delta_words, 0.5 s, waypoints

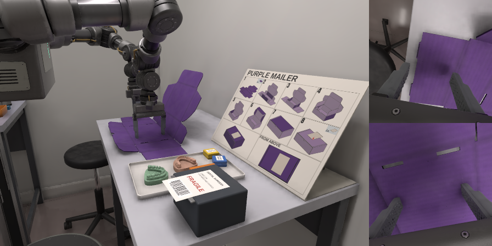R -136 315 884, 0 100 0, -92 0 -39, 96. L -240 299 1154, 3 100 -7, 40 -8 -91, 66. Base. Camera 330, 0 29 96, 100 0 0

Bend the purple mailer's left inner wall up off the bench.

R down 12 tipaway 0 open 1 L right 1 down 10 near 2 tipaway 0
